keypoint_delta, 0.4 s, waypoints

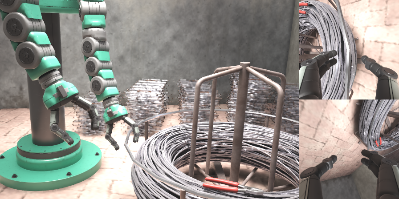R -178 303 793, 51 84 -16, 75 -35 56, 59, tips 0 -39 145, 12 38 147, -12 38 147. L -82 460 1102, 39 84 -37, -90 43 3, 60, tips 0 39 145, 12 -37 146, -12 -38 146. Camera 771, 0 25 97, 100 -2 0

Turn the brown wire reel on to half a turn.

R500500500496502497503498502t500500500i500500500m500500500 L460398542496501499504497498t500500500i500500500m500500500
